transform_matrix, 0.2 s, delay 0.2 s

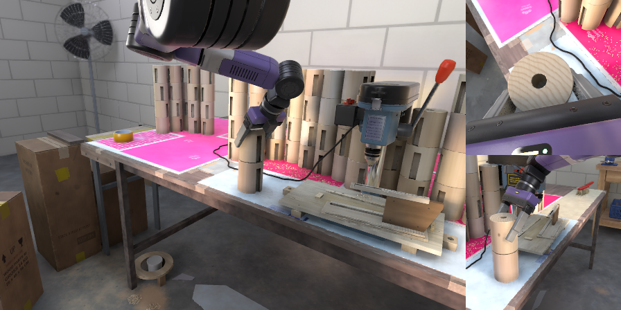R 619 501 136, -7 64 -77, 99 11 0, 82. Camera 199 -305 370, 39 87 -30, 92 -40 2
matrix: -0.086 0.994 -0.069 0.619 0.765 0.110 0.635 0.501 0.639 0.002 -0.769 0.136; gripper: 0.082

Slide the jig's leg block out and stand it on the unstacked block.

matrix: -0.087 0.994 -0.069 0.619 0.765 0.111 0.634 0.501 0.638 0.002 -0.770 0.134; gripper: 0.072
